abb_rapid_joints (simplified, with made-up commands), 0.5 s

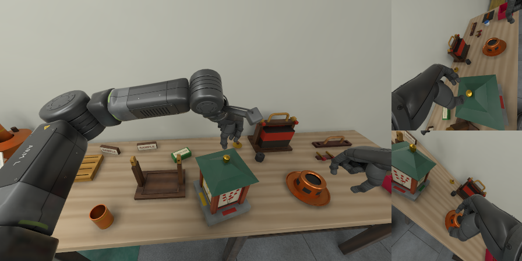R joints 77 85 -63 120 89 -67 11, 401 -338 304, 0 -1 -100, 91 42 -1, 25, tips 15 19 124, 15 75 125, 6 43 74, -10 40 66, -21 39 59. L joints 98 25 -80 107 71 -76 53, 453 -19 344, 0 -2 -100, -86 51 -2, 35, tips 15 -22 124, 24 -72 126, 6 -72 125, -10 -40 65, -21 -39 59. Torso joints 355. Base. Camera 80 15 661, 78 16 -61, 20 -98 0
T_ROB_R: MoveAbsJ [77.4,84.7,-63.2,119.8,88.7,-66.6,11.2], v10, fine, tool0;
T_ROB_R: g_MoveTo 25.4;
T_ROB_R: Set_thumb [15.1,18.9,123.9];
T_ROB_R: Set_index [15.0,75.2,125.0];
T_ROB_R: Set_middle [6.3,43.5,73.9];
T_ROB_R: Set_ring [-9.7,40.3,65.8];
T_ROB_R: Set_little [-21.1,39.0,59.4];
T_ROB_L: MoveAbsJ [97.6,25.5,-79.7,107.0,70.8,-76.4,53.4], v10, fine, tool0;
T_ROB_L: g_MoveTo 34.7;
T_ROB_L: Set_thumb [14.9,-22.1,124.4];
T_ROB_L: Set_index [23.5,-71.8,125.8];
T_ROB_L: Set_middle [6.4,-71.7,124.9];
T_ROB_L: Set_ring [-9.9,-40.4,65.4];
T_ROB_L: Set_little [-21.0,-38.9,59.3];
Set_torso [354.6];
Set_base [0.0,0.0,0.0];

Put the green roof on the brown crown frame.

T_ROB_R: MoveAbsJ [77.3,84.6,-63.3,119.8,88.7,-66.6,11.3], v10, fine, tool0;
T_ROB_R: Set_thumb [15.2,18.7,123.9];
T_ROB_R: Set_index [15.0,75.1,125.0];
T_ROB_R: Set_middle [6.3,43.6,73.8];
T_ROB_R: Set_ring [-9.8,40.3,65.8];
T_ROB_R: Set_little [-20.9,39.7,58.6];
T_ROB_L: MoveAbsJ [102.4,24.0,-75.5,102.7,77.0,-80.6,50.1], v150, fine, tool0;
T_ROB_L: Set_thumb [14.9,-22.2,124.4];
T_ROB_L: Set_index [23.5,-72.0,125.9];
T_ROB_L: Set_middle [6.3,-72.4,124.9];
T_ROB_L: Set_ring [-10.0,-40.5,65.3];
T_ROB_L: Set_little [-21.3,-39.6,58.6];
Set_base [0.1,0.1,0.0];
